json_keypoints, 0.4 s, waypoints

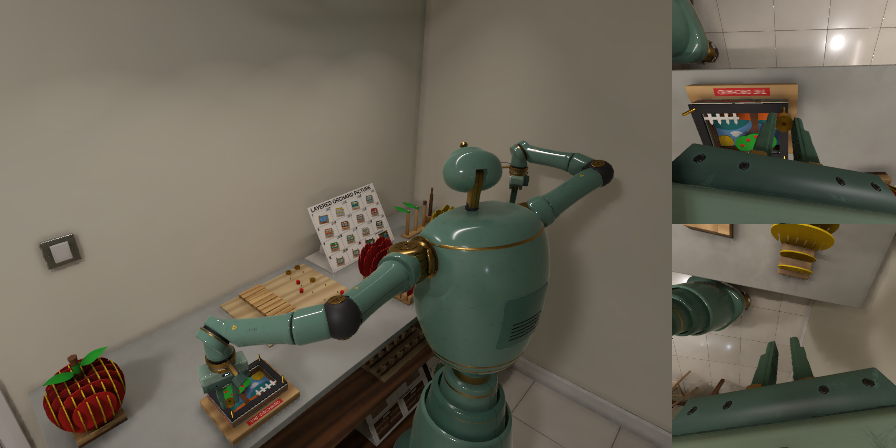R 315 -512 289, 0 0 -100, 61 -79 0, 18. L 112 768 120, -1 0 -100, 1 100 0, 22. Base. Camera -654 886 952, 78 -45 -44, -51 -86 -2
{"right": {"points": [314.7, -512.1, 409.3, 303.3, -496.3, 289.4, 326.7, -526.8, 289.3]}, "left": {"points": [113.0, 767.9, 239.7, 112.6, 788.9, 119.6, 112.2, 746.6, 119.7]}, "base": [0.0, 0.0, 0.000]}

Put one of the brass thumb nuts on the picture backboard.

{"right": {"points": [315.0, -512.4, 409.1, 303.6, -496.7, 289.2, 327.0, -527.2, 289.1]}, "left": {"points": [114.3, 767.5, 231.5, 113.7, 777.7, 111.5, 113.3, 757.7, 111.4]}}
